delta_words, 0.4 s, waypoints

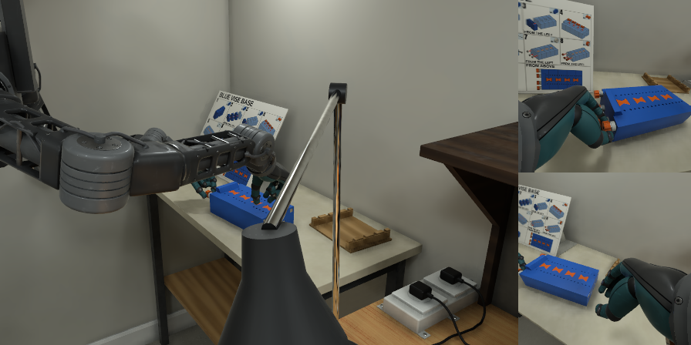R 10 450 1051, -24 93 29, 77 0 64, 20, tips 15 29 124, 24 64 125, 6 64 125, -10 40 66. L -152 541 1302, 40 77 -50, -75 -4 -67, 7, tips 15 -30 124, 15 -61 125, 6 -44 72, -10 -40 64. Base. Camera 595, 0 34 94, 100 0 0

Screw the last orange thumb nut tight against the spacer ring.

R left 1 open 1t500500500i500500500m500500500r500500500 L left 1 up 1 near 1 tipaway 22 tipright 25 close 7t501489497i502511497m500500496r500500497 B500500500
